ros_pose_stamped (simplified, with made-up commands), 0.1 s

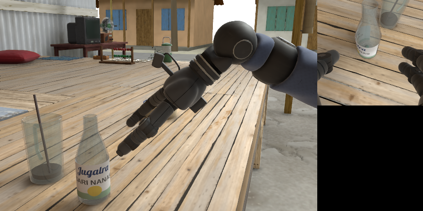R 620 107 144, 57 44 -70, 61 -79 1, 105, tips 0 -64 176, 15 63 178, -15 63 178. Camera 175 495 349, 67 -70 -24, -72 -70 0
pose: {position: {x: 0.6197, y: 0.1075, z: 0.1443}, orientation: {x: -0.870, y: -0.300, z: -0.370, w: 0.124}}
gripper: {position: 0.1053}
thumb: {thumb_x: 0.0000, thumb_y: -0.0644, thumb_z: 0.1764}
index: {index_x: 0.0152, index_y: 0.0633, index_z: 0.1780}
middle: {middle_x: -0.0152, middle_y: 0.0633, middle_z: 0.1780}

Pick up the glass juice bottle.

pose: {position: {x: 0.6291, y: 0.1177, z: 0.1304}, orientation: {x: -0.870, y: -0.301, z: -0.370, w: 0.124}}
gripper: {position: 0.0843}
thumb: {thumb_x: 0.0000, thumb_y: -0.0546, thumb_z: 0.1769}
index: {index_x: 0.0152, index_y: 0.0513, index_z: 0.1780}
middle: {middle_x: -0.0152, middle_y: 0.0513, middle_z: 0.1780}
